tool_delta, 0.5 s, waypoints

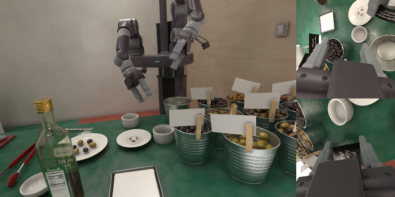R -31 211 728, 46 79 -40, -61 61 50, 55. L 104 58 691, -53 74 -41, 14 56 82, 67. Camera 376, -2 29 96, 100 7 0

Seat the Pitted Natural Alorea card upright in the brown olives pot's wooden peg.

R515478484513506561498 L513511507
